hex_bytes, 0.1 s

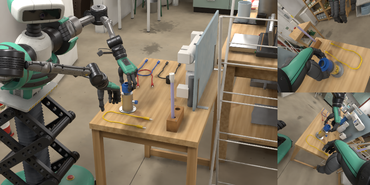R -151 842 1504, 0 100 -1, 44 1 90, 59, tips 15 10 124, 21 84 125, 4 84 125, -12 85 122, -27 84 111. L -74 870 1731, -1 100 -1, -64 0 77, 48, tips 14 -16 125, 24 -78 126, 6 -79 126, -10 -43 56, -22 -42 51. Base. Camera 1760, -1 46 89, 100 2 0

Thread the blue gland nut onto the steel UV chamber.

8008008008008008006218008008008008008008008008008008008008008008008008008007FF8065A65C08058238007FA7DC8008017CB80180180981B801813826800800800
